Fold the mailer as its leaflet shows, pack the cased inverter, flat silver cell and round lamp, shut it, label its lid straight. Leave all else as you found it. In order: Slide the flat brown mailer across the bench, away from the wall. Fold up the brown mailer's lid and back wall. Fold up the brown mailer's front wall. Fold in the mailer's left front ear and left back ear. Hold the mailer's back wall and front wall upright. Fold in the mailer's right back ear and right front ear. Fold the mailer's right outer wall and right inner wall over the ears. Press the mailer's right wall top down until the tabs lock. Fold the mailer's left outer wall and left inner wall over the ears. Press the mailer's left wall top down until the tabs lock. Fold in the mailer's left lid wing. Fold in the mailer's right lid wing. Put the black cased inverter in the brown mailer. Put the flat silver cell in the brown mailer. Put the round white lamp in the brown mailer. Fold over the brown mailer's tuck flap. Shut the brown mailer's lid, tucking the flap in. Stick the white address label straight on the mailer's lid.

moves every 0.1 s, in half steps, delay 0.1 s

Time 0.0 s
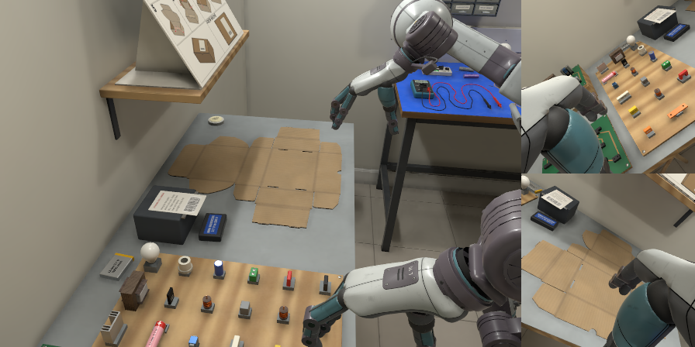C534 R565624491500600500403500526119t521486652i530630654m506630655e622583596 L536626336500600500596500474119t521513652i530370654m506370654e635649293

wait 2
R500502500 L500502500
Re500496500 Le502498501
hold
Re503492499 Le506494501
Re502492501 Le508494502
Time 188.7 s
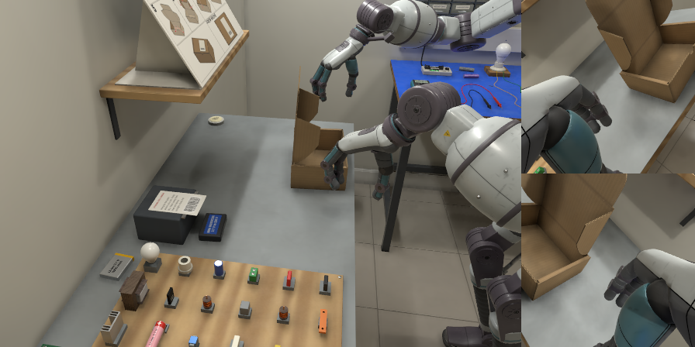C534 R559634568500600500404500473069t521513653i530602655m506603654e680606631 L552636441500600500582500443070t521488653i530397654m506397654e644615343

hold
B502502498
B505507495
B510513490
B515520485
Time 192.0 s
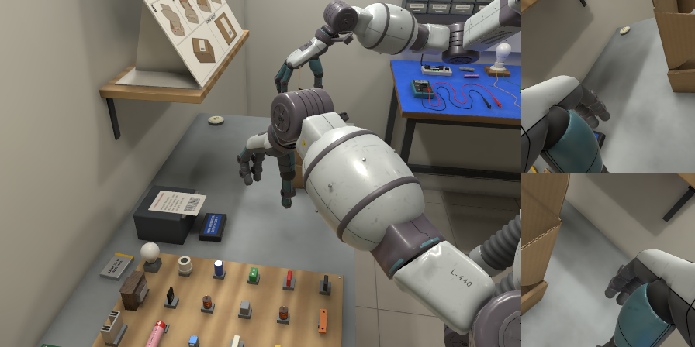C534 R528635570500600500401500487078t522509654i530607655m506607654e661608600 L503636440500600499557500418097t521501653i530383654m506383654e575611325

R387522528501486503500 L429534509503554499500
R390522527501486503500 L430534511502554501500
R390522527501486503500 L430534511502554501500
R389524529501486503500 L430536511502552501500
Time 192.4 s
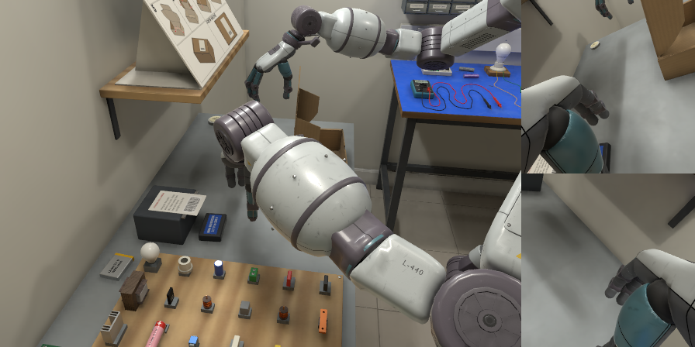C534 R502640576500600499403500476078t522509654i530607655m506607654e634609593 L487644442500600501519501402105t521505653i530380654m506379654e561610335

R389524529501486503500 L429546509502544501500
R389524529501486503500 L437554508500532500500
R390526527501486503500 L460538504500518500500
R396528526502486504500
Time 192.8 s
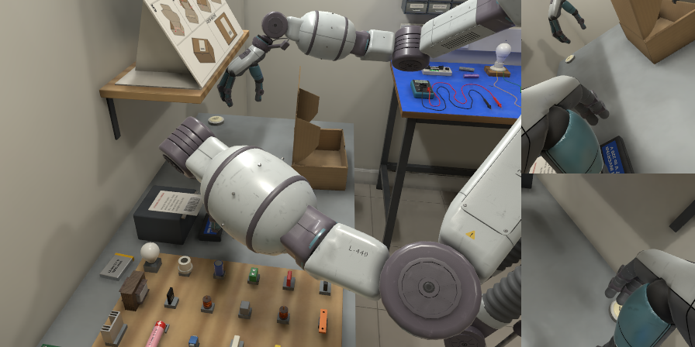C534 R479645582500600498406499466078t522509654i530607655m506607654e611605584 L473653444501600502490502400105t521505653i530380654m506379654e552611348

R413534520502490504500
R433538513502494504500 L503498499
R464530509
hold
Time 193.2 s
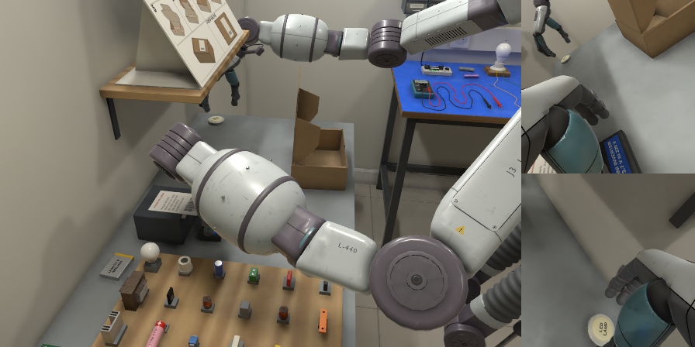C534 R463651585499600498409498460078t522509654i530607655m506607654e596599577 L473654443501600502489502401105t521505653i530380654m506379654e552611348

R501502503
hold
hold
hold
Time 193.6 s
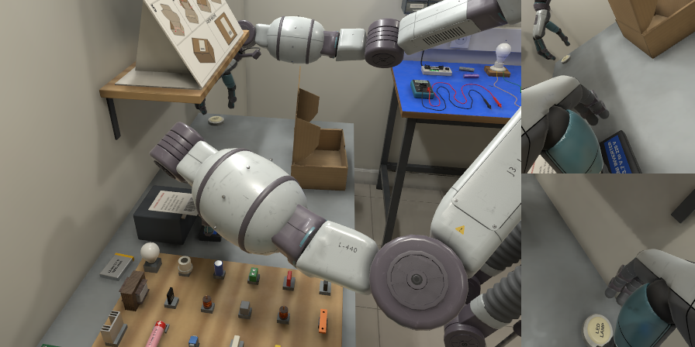C534 R462652586498600499409498460078t522509654i530607655m506607654e595599576 L473654444500600502489502401105t521505653i530380654m506379654e552611348

R497502501
R497500501 L498500499
hold
hold
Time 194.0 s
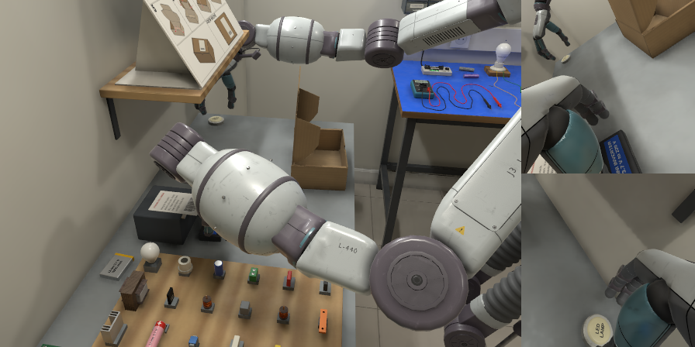C534 R461652586498600499409498460078t522509654i530607655m506607654e595599575 L472654443500600502489502401105t521505653i530380654m506379654e552611348

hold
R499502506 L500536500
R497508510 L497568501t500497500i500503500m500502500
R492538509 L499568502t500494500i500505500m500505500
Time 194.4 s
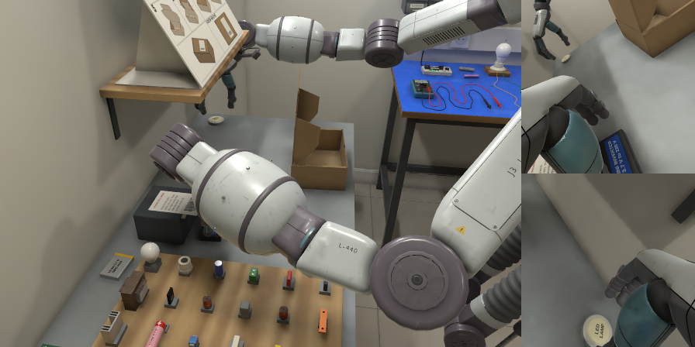C534 R461652586498600499409498460078t522509654i530607655m506607654e594598575 L472658443501600502489502401105t521505653i530380654m506379654e553613349

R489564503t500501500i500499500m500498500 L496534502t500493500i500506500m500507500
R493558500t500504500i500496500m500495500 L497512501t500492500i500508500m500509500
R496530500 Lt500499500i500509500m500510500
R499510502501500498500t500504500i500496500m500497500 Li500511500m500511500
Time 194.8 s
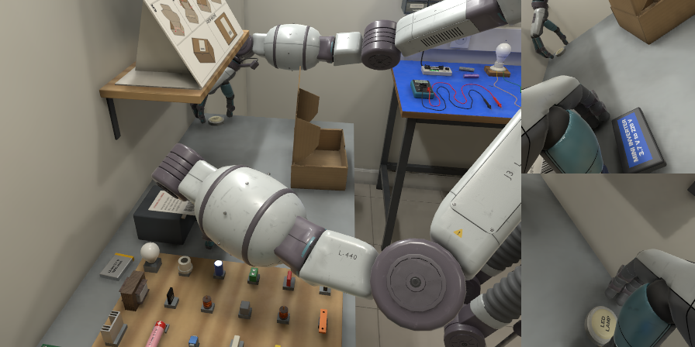C534 R460662587498600499409498459075t522510654i530606655m506604654e591599571 L472664444500600502489502401093t522500653i530386654m506385654e553614350

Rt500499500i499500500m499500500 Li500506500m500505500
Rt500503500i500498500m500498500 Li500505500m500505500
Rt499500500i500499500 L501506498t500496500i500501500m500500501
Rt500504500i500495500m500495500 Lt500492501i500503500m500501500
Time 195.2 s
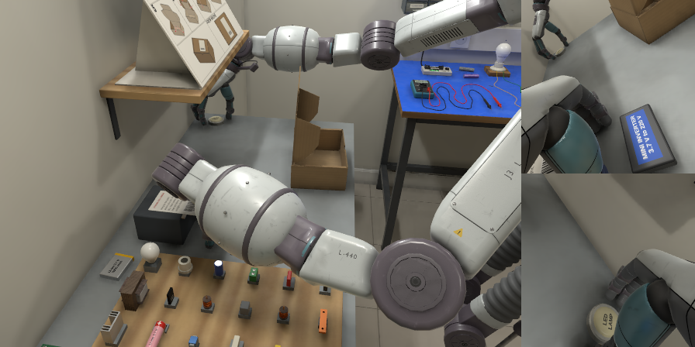C534 R460663587499600499409499459069t522513654i530603655m506601654e590599571 L472664444500600501489501401083t522499653i530397654m506395654e553614350

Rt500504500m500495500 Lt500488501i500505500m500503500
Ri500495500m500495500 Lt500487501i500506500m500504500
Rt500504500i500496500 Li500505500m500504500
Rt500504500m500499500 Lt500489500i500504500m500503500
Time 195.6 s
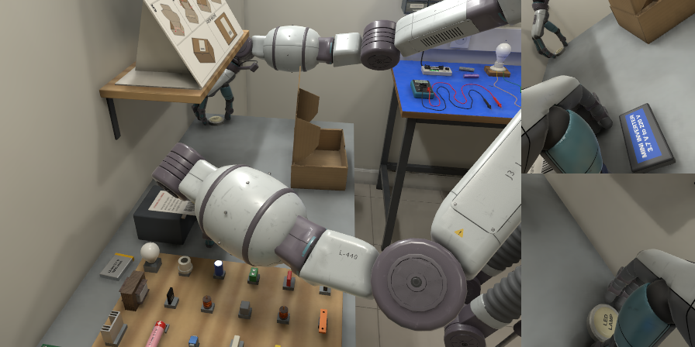C534 R460663587499600499409499459060t522517654i530598655m506596654e590599571 L472664443500600501489501401073t522493654i530402654m506398654e553614350

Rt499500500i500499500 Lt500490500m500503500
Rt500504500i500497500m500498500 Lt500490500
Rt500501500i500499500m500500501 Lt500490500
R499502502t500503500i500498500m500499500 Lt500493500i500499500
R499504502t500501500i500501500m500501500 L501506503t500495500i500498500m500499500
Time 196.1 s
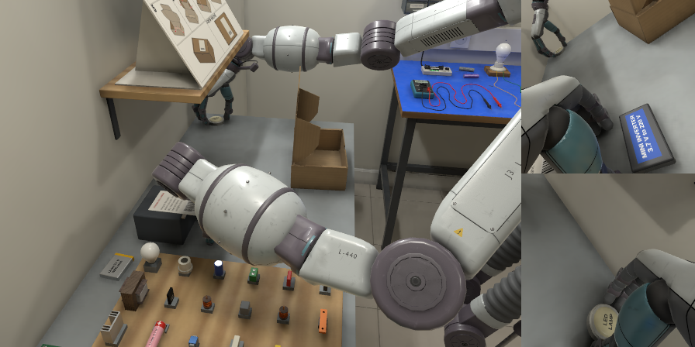C534 R460663587499600499409499459054t522520654i530594655m506595655e590599571 L472664443500600500489500401064t521487654i530404654m506401654e553614350

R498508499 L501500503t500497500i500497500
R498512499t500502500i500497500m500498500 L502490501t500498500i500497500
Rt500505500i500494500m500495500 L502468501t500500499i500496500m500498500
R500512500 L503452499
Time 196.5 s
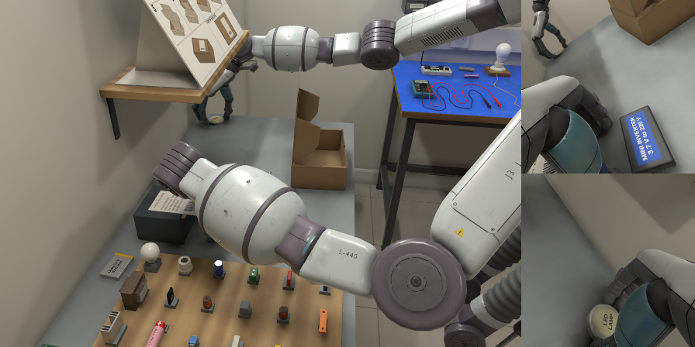C534 R460663587499600499409499460053t522520654i530593655m506593655e590599570 L472662443500600501489501401064t521484653i530401654m506400654e553614349

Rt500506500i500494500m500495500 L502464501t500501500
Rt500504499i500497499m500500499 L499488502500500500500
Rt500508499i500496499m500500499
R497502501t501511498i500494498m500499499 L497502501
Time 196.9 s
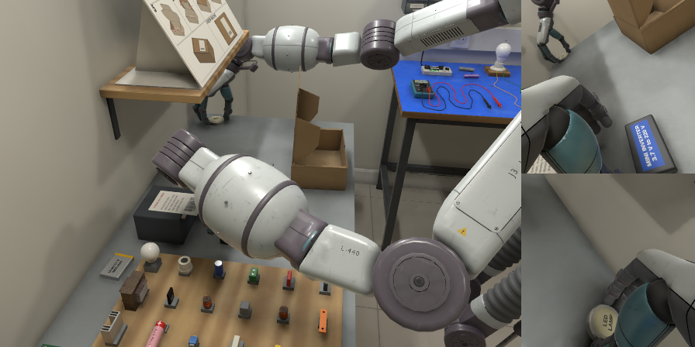C534 R460663587499600499409499460050t521520654i530592655m506590654e590599570 L473657443500600502489502401066t521485653i530399654m506399654e552612348

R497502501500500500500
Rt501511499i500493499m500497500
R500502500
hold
